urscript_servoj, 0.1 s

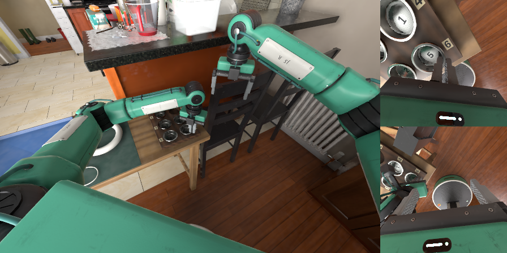R joints 91 11 -72 80 -92 108 -110, 613 17 251, 0 0 -100, 0 -100 0, 110. L joints 67 34 -71 102 72 -100 61, 570 146 44, -1 3 -100, -5 -100 -2, 6. Torso joints 550. Camera 132 24 560, 65 20 -74, 29 -96 0
servoj([1.5941, 0.1868, -1.2525, 1.4030, -1.6057, 1.8929, -1.9285]) # right
rq_move(0) # right
servoj([1.1682, 0.5980, -1.2398, 1.7879, 1.2557, -1.7536, 1.0582]) # left
rq_move(240) # left
set_torso([0.550])

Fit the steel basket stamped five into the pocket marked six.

servoj([1.1611, 0.5983, -1.2431, 1.7852, 1.2486, -1.7463, 1.0561]) # left
rq_move(255) # left
